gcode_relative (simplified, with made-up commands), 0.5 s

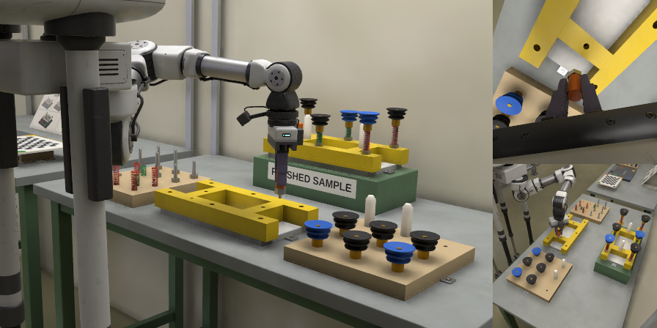R 621 -118 95, 0 -1 -100, 64 77 0, 19. Base. Camera -397 -976 407, 71 67 -21, 69 -72 2

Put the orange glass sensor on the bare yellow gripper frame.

G91 G1 X-34.5 Y92.8 Z-1.0 A0.2 B-0.3 C20.6 S0.0
